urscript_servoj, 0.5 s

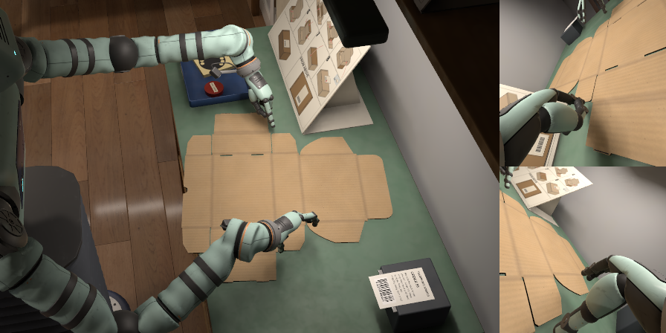R joints 43 29 -19 88 50 -58 20, 656 -146 851, 34 17 -93, 84 40 38, 79, tips 13 -7 104, 18 85 106, 3 85 105. L joints 61 39 -23 49 103 -81 -31, 664 269 823, 3 -4 -100, -58 82 -5, 0, tips 27 -65 79, 24 -89 104, 5 -34 54. Torso joints 206. Base. Camera 399 -1007 2095, 12 65 -75, 98 -19 -1
servoj([0.7563, 0.5019, -0.3290, 1.5294, 0.8726, -1.0094, 0.3498]) # right
rq_move(4) # right
set_thumb([0.013, -0.007, 0.104]) # right
set_index([0.018, 0.085, 0.106]) # right
set_middle([0.003, 0.085, 0.105]) # right
servoj([1.0576, 0.6809, -0.3982, 0.8490, 1.7904, -1.4080, -0.5497]) # left
rq_move(255) # left
set_thumb([0.027, -0.065, 0.079]) # left
set_index([0.024, -0.089, 0.104]) # left
set_middle([0.005, -0.034, 0.054]) # left
set_torso([0.206])
set_base([0.000, 0.000, 0.0000])

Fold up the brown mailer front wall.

servoj([0.7407, 0.4822, -0.3453, 1.4776, 0.8442, -0.9372, 0.3060]) # right
set_thumb([0.013, -0.006, 0.104]) # right
servoj([1.0623, 0.6433, -0.3909, 0.7582, 1.7762, -1.3720, -0.6363]) # left
set_index([0.024, -0.093, 0.102]) # left
set_base([0.000, 0.000, 0.0002])
